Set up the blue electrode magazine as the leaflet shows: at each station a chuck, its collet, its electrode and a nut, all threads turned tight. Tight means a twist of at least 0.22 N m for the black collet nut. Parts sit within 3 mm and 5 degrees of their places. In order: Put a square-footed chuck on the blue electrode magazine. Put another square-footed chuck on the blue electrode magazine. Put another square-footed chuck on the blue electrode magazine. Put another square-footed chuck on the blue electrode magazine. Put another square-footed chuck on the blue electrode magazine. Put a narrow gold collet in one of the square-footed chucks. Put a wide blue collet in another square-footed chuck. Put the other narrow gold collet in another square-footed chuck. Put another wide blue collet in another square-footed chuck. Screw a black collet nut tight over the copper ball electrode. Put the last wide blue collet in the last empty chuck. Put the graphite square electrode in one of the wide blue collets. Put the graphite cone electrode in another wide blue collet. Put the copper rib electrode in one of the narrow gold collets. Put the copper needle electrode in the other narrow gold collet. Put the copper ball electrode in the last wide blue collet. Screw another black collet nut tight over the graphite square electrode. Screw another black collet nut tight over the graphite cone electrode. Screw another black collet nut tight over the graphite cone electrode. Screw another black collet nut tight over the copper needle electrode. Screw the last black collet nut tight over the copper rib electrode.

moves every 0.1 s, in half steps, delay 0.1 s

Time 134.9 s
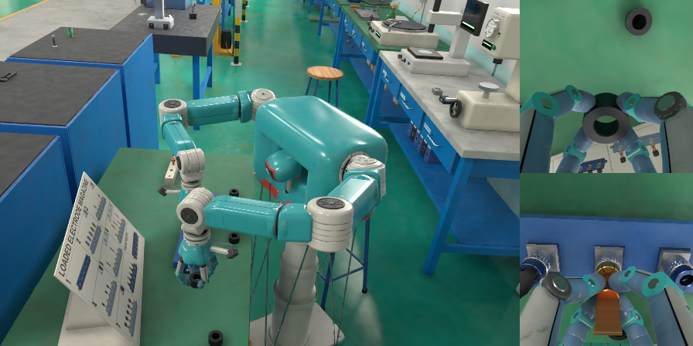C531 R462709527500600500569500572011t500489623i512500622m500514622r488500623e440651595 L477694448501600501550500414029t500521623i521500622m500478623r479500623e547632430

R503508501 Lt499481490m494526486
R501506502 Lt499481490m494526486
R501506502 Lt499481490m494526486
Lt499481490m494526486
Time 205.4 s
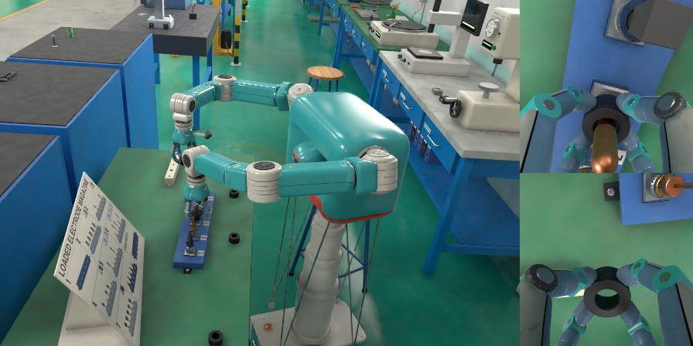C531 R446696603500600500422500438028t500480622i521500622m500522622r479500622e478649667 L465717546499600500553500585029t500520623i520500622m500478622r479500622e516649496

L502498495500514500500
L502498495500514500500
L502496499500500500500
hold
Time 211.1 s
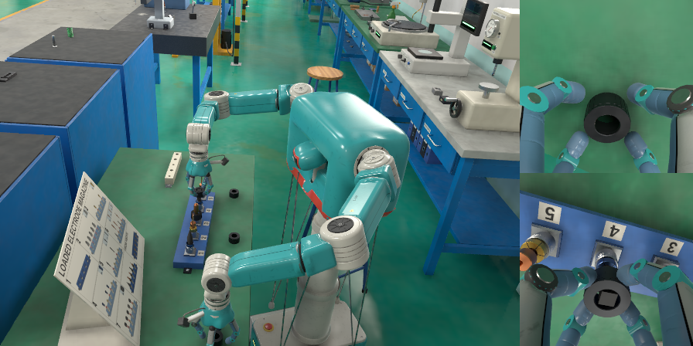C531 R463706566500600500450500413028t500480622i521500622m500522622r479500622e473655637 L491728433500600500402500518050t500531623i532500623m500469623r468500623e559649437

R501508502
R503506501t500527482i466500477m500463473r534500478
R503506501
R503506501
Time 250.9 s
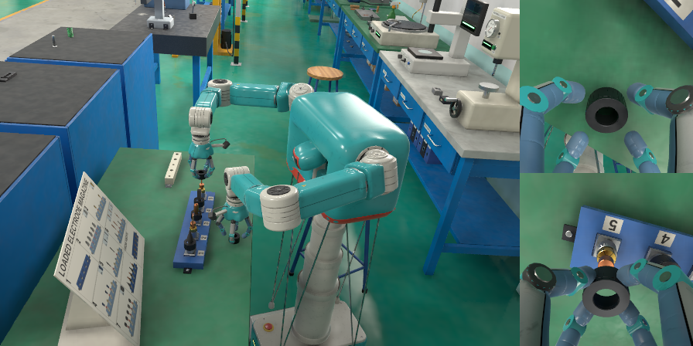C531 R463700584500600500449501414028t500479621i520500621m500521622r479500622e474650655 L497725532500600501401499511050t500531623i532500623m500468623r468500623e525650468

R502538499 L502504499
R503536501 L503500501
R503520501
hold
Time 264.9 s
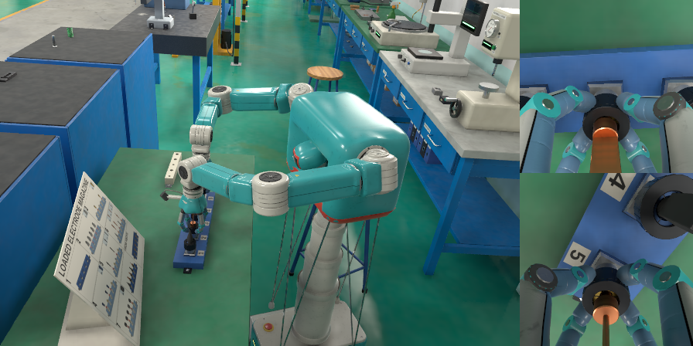C531 R463715584500600500407500537029t500479622i521500622m500522622r478500622e475657655 L464715527500600501442499581029t500520623i521500622m500478623r478500623e520648481

R503498501501618497500 L501500497498616501500t499482491m495524487
R502498499501620497500t500514493i480500490m500480490r520500490 L503500497498616501500t499482491m495524487
R502498499502620499500t500516492i477500488m500477489r522500489 L503500497498616501500t499482491m495524487
R503498501502618499500t500514493i480500490m500480490r520500490 L503500497498616501500t499482491m495524487
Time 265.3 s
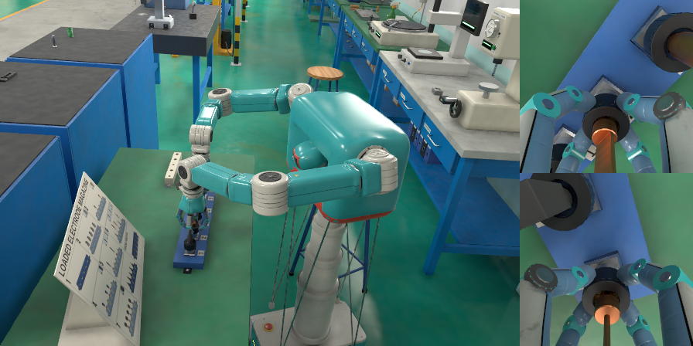C531 R463715584500600500470500595029t500479622i521500622m500522622r478500622e476660655 L464716527500600501524499597029t500520623i521500622m500478623r478500623e519649481

R502498499500618500500t500513493i481500491m500482491r518500491 L501500497498616501500t499482491m495524487r527500485
R502498499500620500500t500513494m500482492 L500500496498616501500t499482491m495524487
R502496499502620499500 L500500496498616501500t499482491m495525487r526500485
R502498499501618497500t500516492i478500488m500478489r522500489 L500500496500616500500t499482491m495525487
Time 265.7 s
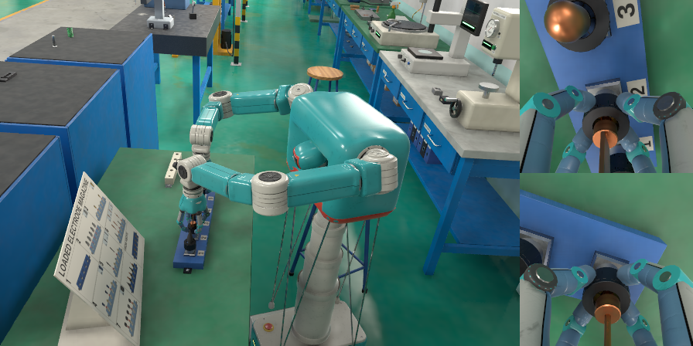C531 R463715584499600500555500583029t500479622i521500622m500522622r478500622e476663655 L465716527501600500589499545029t500520623i521500622m500478623r479500623e519649482

R502498499499618498500t500514494i480500491m500481491r519500491 L501500497500616500500t499482491m495525487
R502496499500620500500t500515493i479500490m500479490r520500490 L501500497499614503500t499482491m495525487r526500486
R502496499502620499500t500514494i481500491m500481491r519500491e506526493 L501500497499586503500t499482491m495525487
R502498499502618499500 L501500497500540500500t499482491m495525487
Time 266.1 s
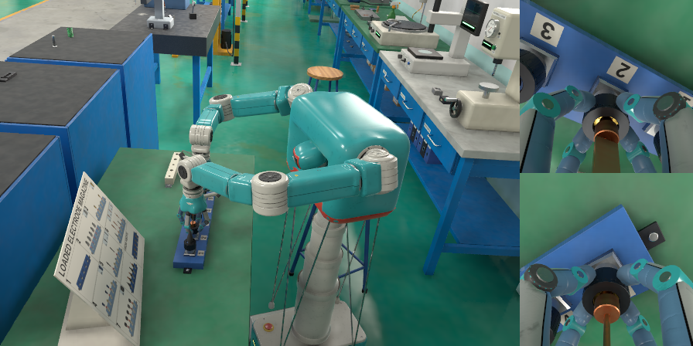C531 R463715585500600500599500510029t500479622i521500622m500522622r478500622e477666655 L465716527501600500592499461029t500520623i521500622m500478623r479500623e519649481

R502498499499618498500t500515492i478500489m500479489r521500489 Lt499482491m495525487
R502498499499620498500t500517491i476500487m500476488r523500488 Lt499482491m495525487
R501496497502620499500t500515493i479500490m500479490r520500490 Lt499482491m495525487
R501496497502618499500t500516492i477500488m500477488r523500488 Lt499482491m495525487
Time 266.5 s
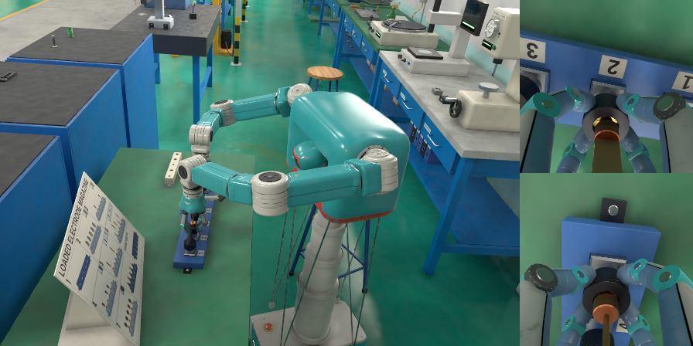C531 R463716585500600500571500429029t500479622i521500622m500522622r478500622e478671654 L465716527501600500584499445029t500520623i521500622m500478623r479500623e519649481

R499496498500588500500t500518490i474500486m500475486r525500486 Lt499482491m495525487r525500486
R500498500500542500500 Lt499483491m495525487r526500486
Ri475500486r524500487 Lt499482491m495525487
Lt499482491m495525487
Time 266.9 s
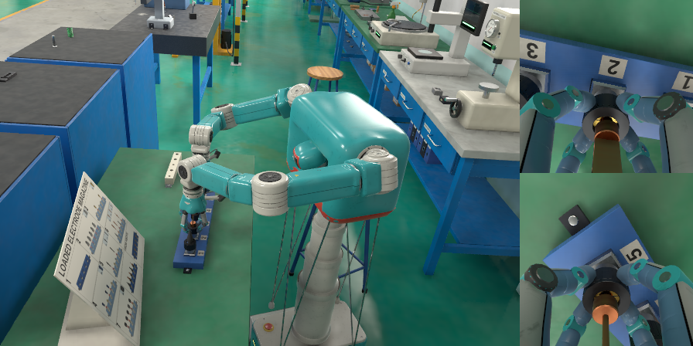C531 R463716584500600501517501401029t500479622i521500622m500522622r479500622e479674653 L465716527501600499584499445029t500520623i521500622m500478623r479500623e519649482

L502496499500500500500t499482491m495525487
Lt499482491m495525487
Lt499482491m495525487
Lt499482491m495525487
Lt499482491m495525487
Rt500510495i485500493m500485493r514500493 L500498500t500490495i487500494m497515494r516500493
R500496500498498501500t500501500i498500500m500498500r502500500 L499500498501498502500t500499500i499500500m500502500r502500500
Rt500499500i501500500m500501500r499500500 Lt500501500i501500500m500499500r499500500
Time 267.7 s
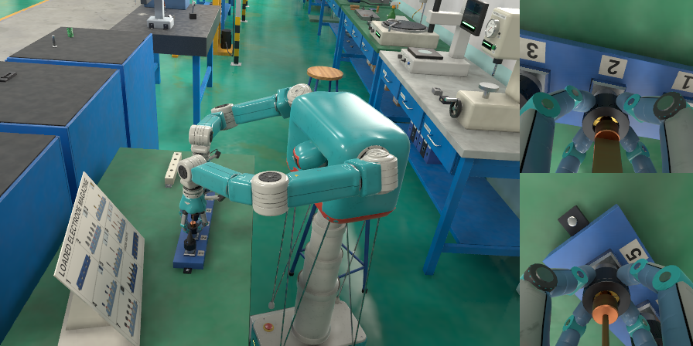C531 R463716584500600501516500401029t500479622i521500622m500522622r478500622e479674653 L465716527501600499584499445030t500521623i522500623m500477623r478500623e519649482

R500498500500498500500t500498500i502500500m500503500r498500500 L501500497500498500500t500502500i502500500m500497500r497500500
R500498500500478500500t500497499i503500499m500503499r497500499 L501502497500478500500t500503500i503500500m500497500r496500500
R502498499500438500500t500494500i506500500m500505500r494500500 L502500499500436500500t500508500i506500500m500493500r493500500
R502496499501406502500t500494500i507500500m500505500 L501496502500404500500i507500500
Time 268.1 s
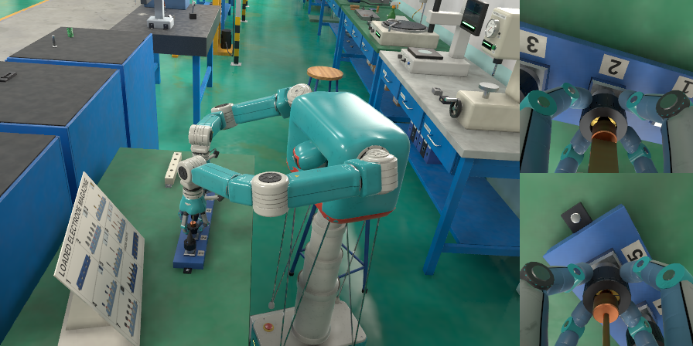C531 R463716584501600500529500404036t500476622i525500622m500525622r476500622e479674654 L465716526501600500590499457036t500524623i525500623m500474623r475500623e520649481

R503496501499392503500m500504501 L501496502500392500500m500497500
R503498501498390501500t500498501i503500501m500503501 L503496501502388499500i502500500
R503498501500390500500r498500501 L503496501502388499500
R502496499498390501500 L502496499500388500500
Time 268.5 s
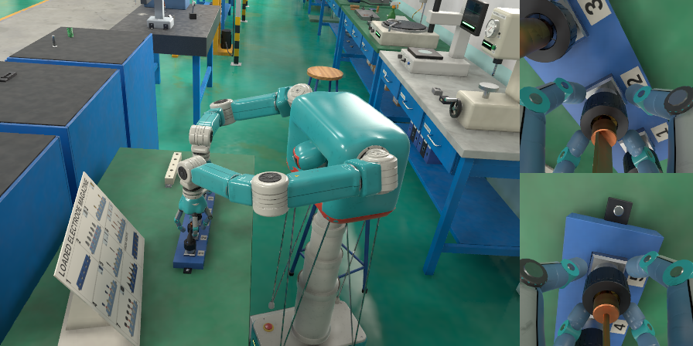C531 R463716584500600500588500453046t500470623i531500623m500529623r471500622e478670654 L465716526501600500593499536047t500530623i531500623m500470623r470500623e519649481

R503496501498388501500 L500496500500388500500
R503496501499388503500 L501496502500388500500
R502498499499390503500 L503498501502388499500
R500498500500390500500 L503498501502388499500
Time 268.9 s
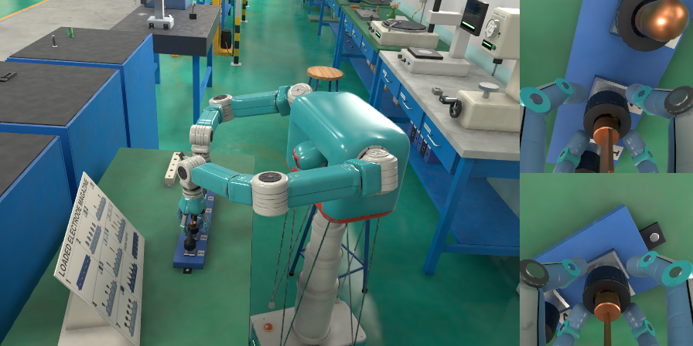C531 R463715584500600500594500534046t500470623i531500624m500530623r470500623e477666655 L464716526501600500536499593047t500530623i530500623m500470623r470500623e519649481

R501496502500390500500 L502496499500388500500
R503496501498390501500 L503496501500388500500
R503496501498390501500 L503496501500388500500
R503498501499390503500 L502498499500388500500
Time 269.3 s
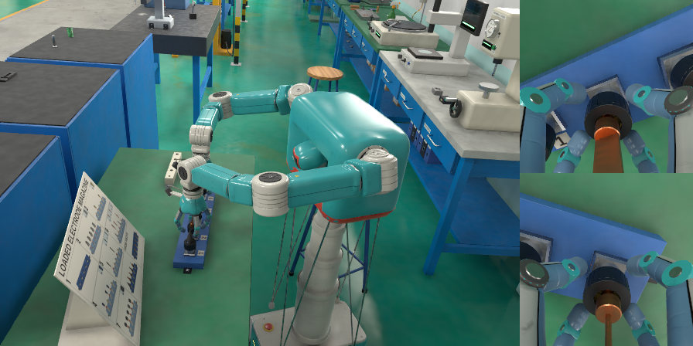C531 R463715584500600500539500592046t500470623i531500624m500530623r470500623e476663655 L465716527500600501455499589047t500530623i530500623m500470623r470500623e520649481

R502498499498390501500 L502498499500388500500
R500496500498390501500 L503496501502388499500
R501496502498390501500 L503496501502390499500
R503496501498390501500 L503496501500388500500
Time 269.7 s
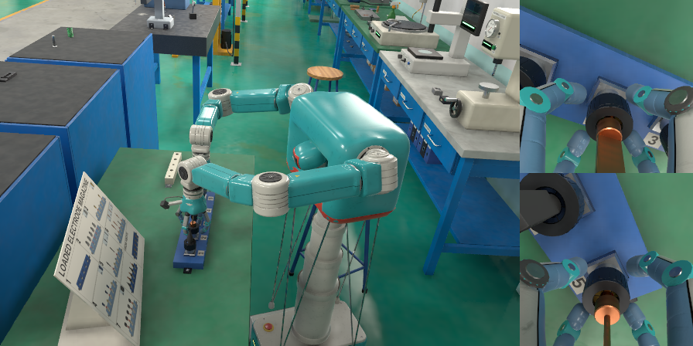C531 R463715584500600500460500591046t500470623i531500624m500530623r470500623e476660655 L465716526500600501404500527047t500530623i530500623m500470623r470500623e520648480

R503498501499390503500 L501498502500388500500
R503498501499390503500 L501498502500388500500
R502496499500390500500 L502498499500388500500
R502496499500390500500 L502496499502388499500
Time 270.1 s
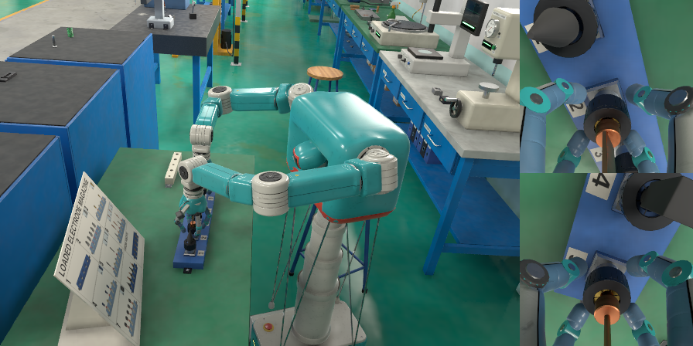C531 R463715584500600499405500533046t500470623i531500624m500530623r470500623e475658656 L464716527499600500416499446047t500530623i530500623m500470623r470500623e520648481

R500498500498390501500 L502496499502388499500
R501498502498388501500 L503496501502388499500
R501496502499388503500 L503496501500388500500
R502496499499390503500 L503498501500388500500
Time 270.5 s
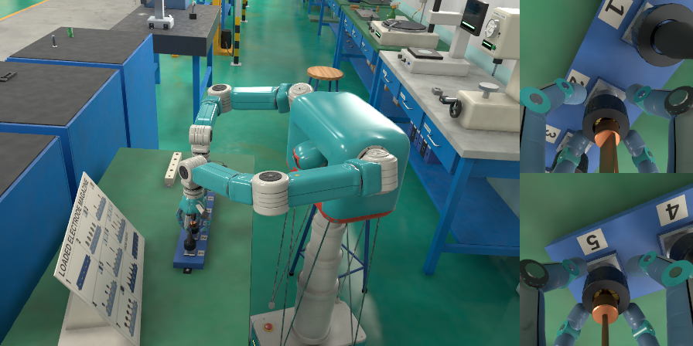C531 R463715584500600500412500452046t500470623i531500624m500530623r470500623e475656655 L465716526499600500483500401047t500530623i530500623m500470623r470500623e520648481

R502496499500390500500 L501498502502388499500
R503498501500410500500 L500496500502410499500
R503498501500454500500 L502496499500454500500
L503496501500486500500
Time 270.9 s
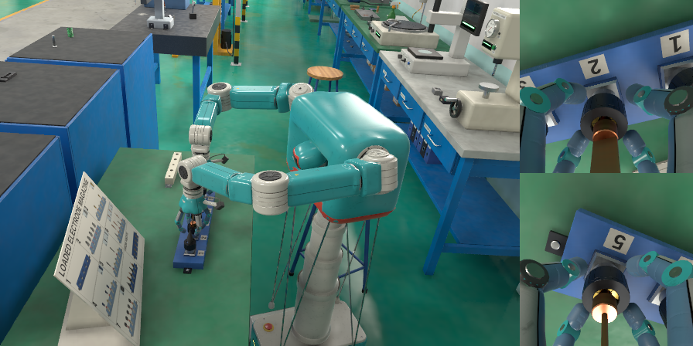C531 R463715584501600500464500407046t500470623i531500624m500530623r470500623e475654655 L464716526500600499551500414047t500530623i530500623m500470623r470500623e519648481

R502496499500498500500
hold
hold
R503498501500502500500t500506500i494500500m500495500r505500500 L502498499500502500500t500495500i493500500m500505500r505500500
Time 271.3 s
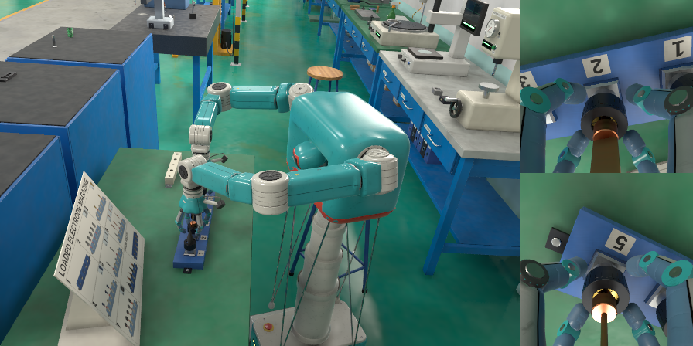C531 R463715584501600500466500406046t500470623i531500624m500530623r470500623e475654655 L465716526500600499553500415047t500530623i530500623m500470623r470500623e519648481

Li490500500
Rt500506500i494500500m500495500r505500500 L502498499500502500500t500495500i495500500m500505500r505500500
Rt500505500i494500500m500494500r505500500 Lt500495500i495500500m500506500r506500500
Ri495500500m500495500r505500500 Lt500497500i499500500m500503500r503500500
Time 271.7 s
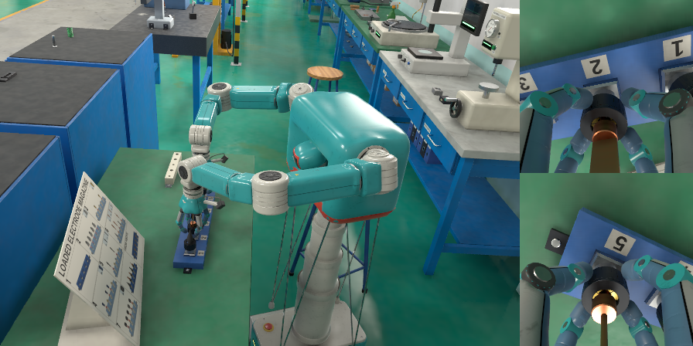C531 R463715584501600500465500406036t500476623i525500624m500525623r474500623e475654655 L465716526500600500552500415038t500525623i524500623m500474623r475500623e519648481

R500498500500508500500t500503499i496500499m500496499r504500499 L503498501500508500500t500493497i488500496m500511496r511500496
R500498500500546500500t500508496i489500495m500490495r510500495 L503500501498544501500t500486493i477500488m500523488r521500489
R502500499500586500500t500512494i484500492m500485492r515500493 L502500499498586501500t500485492i475500487m500524487r523500488
R502498499500604500500t500508497i490500496m500491496r508500497 L502498499498606501500t500490495i480500490m500519491r517500491
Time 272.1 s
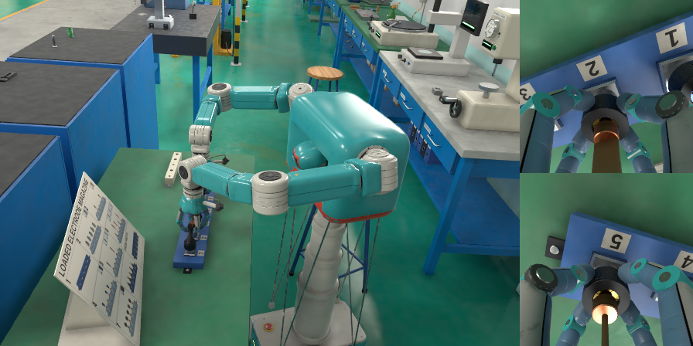C531 R463716584501600500444500417030t500478623i522500623m500522623r478500622e475654655 L465716527500600499532499405030t500520622i522500623m500477623r479500622e519648481

R502496499502610499500t500509496i488500495m500489495r511500496 L502498499500612500500t500491496i482500492m500518492r516500492
R502496499502612499500t500511495i485500493m500486494r514500494 L502498499500612500500t500488494i478500488m500522489r521500489
R502498499500610500500 L502498499498612501500t500485492i474500485m500525486r524500486
R503496501500610500500 L504498499499612503500t500483491i472500483m500528484r527500484
